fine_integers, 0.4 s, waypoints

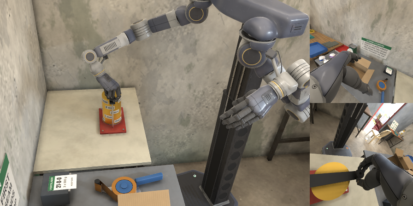R 486 -239 212, 0 -1 -100, -68 73 -1, 22, tips 13 29 123, 24 67 125, 6 65 124, -10 40 63, -21 39 57. L 279 392 552, 49 -50 -71, -78 -62 -11, 96, tips 15 12 123, 21 -106 124, 4 -106 125, -13 -107 122, -28 -104 102. Base. Camera 828 1007 1132, -34 -73 -59, -92 38 7
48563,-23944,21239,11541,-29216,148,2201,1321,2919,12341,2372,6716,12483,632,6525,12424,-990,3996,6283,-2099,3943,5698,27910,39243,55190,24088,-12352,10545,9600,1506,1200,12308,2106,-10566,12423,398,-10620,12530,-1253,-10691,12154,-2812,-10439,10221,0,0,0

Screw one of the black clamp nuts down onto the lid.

48414,-24035,21297,-939,-31357,107,682,1772,4912,11766,2263,5537,12205,621,5640,12130,-985,3996,5899,-2084,3982,5368,27777,39205,55229,24093,-12347,10560,9600,1501,1195,12310,2111,-10562,12425,398,-10616,12531,-1257,-10691,12154,-2816,-10435,10224,-6,-7,-1
